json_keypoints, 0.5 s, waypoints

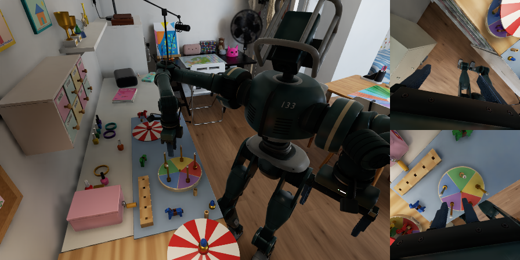R 395 -244 174, 0 0 -100, -81 -58 0, 34. L 344 303 268, 0 0 -100, 0 -100 0, 110. Base. Camera 795 296 744, -57 -58 -58, -71 70 -1
{"right": {"points": [395.2, -243.7, 293.6, 417.5, -228.3, 173.5, 373.1, -259.9, 173.6]}, "left": {"points": [344.1, 303.1, 387.8, 344.1, 238.1, 267.8, 344.1, 368.1, 267.8]}, "base": [0.0, 0.0, 0.000]}

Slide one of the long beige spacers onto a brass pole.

{"right": {"points": [395.7, -150.2, 273.9, 421.8, -145.6, 153.8, 368.1, -154.9, 154.1]}, "left": {"points": [344.1, 303.2, 387.9, 344.1, 238.2, 267.9, 344.1, 368.2, 267.9]}}
